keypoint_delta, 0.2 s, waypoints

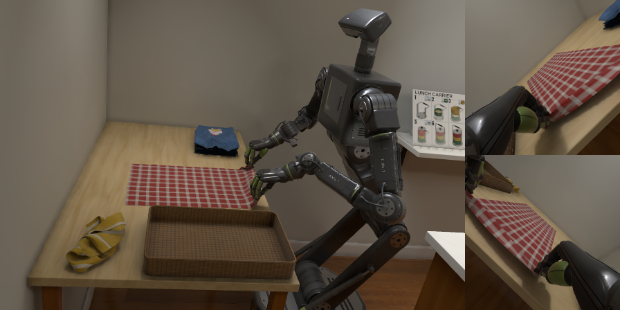R 170 685 1597, -29 95 -9, -90 -30 -31, 0, tips 15 55 121, 23 47 125, 6 51 127, -12 47 122, -27 49 110. L 179 675 1316, -31 95 2, 95 31 -9, 0, tips 14 -39 126, 21 -51 126, 3 -52 127, -13 -47 122, -27 -49 110. Base. Camera 722, 5 38 93, 99 -13 0

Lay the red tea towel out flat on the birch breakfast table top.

R500500500t501496500i498501499m498501498r499510501l498509501 L500500500t502486494i500502498m501496498r500492501l497488501
